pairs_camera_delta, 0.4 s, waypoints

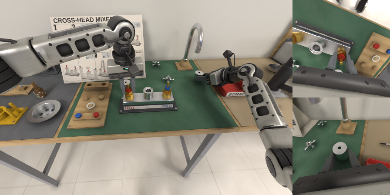R 274 -103 632, -44 -10 89, 85 -36 38, 39. L -67 -29 482, 0 72 70, -98 13 -13, 25. Base. Head -1 44. Camera 398, 0 -72 -69

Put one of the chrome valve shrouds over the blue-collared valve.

R: position x=+0 y=+0 z=+0 rotation rx=+0.0 ry=+0.1 rz=-0.1 grip=-10 | L: position x=+0 y=+2 z=-2 rotation rx=+0.0 ry=+12.8 rz=+13.0 grip=-10
